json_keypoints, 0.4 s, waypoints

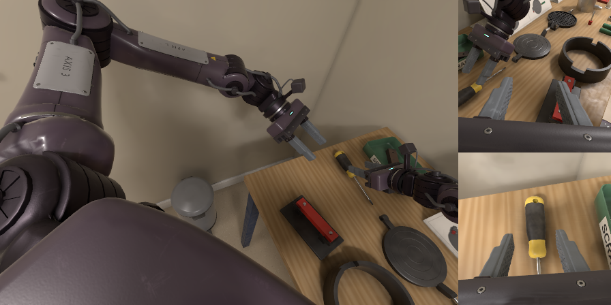R 661 -73 925, 46 59 -66, 80 -61 0, 50. L 507 68 1080, -1 -89 -45, -100 1 -1, 52. Base. Camera 117 45 1506, 47 35 -81, 60 -80 0
{"right": {"points": [606.4, -144.3, 1004.3, 633.2, -51.9, 924.5, 688.8, -94.3, 924.8]}, "left": {"points": [507.7, 174.6, 1134.3, 470.8, 68.1, 1079.4, 543.1, 67.3, 1080.1]}, "base": [0.0, 0.0, 0.000]}

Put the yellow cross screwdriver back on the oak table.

{"right": {"points": [592.0, -163.6, 1071.4, 618.5, -71.1, 991.6, 674.2, -113.4, 991.7]}, "left": {"points": [507.2, 174.0, 1134.7, 470.3, 67.6, 1079.7, 542.6, 66.8, 1080.4]}, "base": [-0.1, 0.1, 0.000]}
